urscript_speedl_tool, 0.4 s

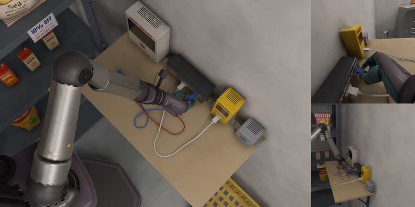R 126 1228 436, 55 69 47, 65 0 -76, 1, tips 14 37 123, 15 61 125, 7 45 62, -10 43 56, -22 42 51. Camera 1275, 0 95 32, 100 0 0

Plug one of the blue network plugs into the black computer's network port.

speedl(in_tool([0.005, -0.003, 0.005, 0.04, 0.43, 0.02]), a=5)
rq_move(255)
set_thumb([-0.003, 0.002, -0.001])
set_index([0.000, 0.000, 0.000])
set_middle([0.000, 0.000, 0.000])
set_ring([0.000, 0.000, 0.000])
set_little([0.000, 0.000, 0.000])
